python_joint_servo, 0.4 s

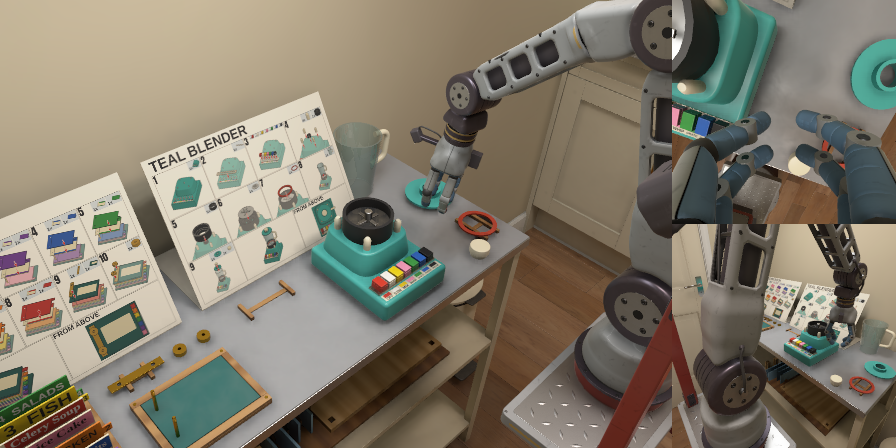R joints 2 9 123 5 40 61, 756 -1 134, 13 6 -99, 38 -92 0, 22, tips 18 -19 147, 18 19 147, -18 19 146, -18 -19 146. Torso joints 314. Base. Camera 139 881 924, 56 -54 -63, -68 -73 2
arm.servo_j([0.037, 0.164, 2.145, 0.094, 0.706, 1.072])
arm.gripper.move(0.022)
arm.move_thumb(0.018, -0.019, 0.147)
arm.move_index(0.018, 0.019, 0.147)
arm.move_middle(-0.018, 0.019, 0.146)
arm.move_ring(-0.018, -0.019, 0.146)
torso.move(0.314)
base.move(0.000, 0.000, 0.000)

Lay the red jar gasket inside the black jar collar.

arm.servo_j([0.224, 0.203, 2.164, 0.294, 0.767, 1.527])
arm.move_thumb(0.018, -0.020, 0.147)
arm.move_index(0.018, 0.020, 0.147)
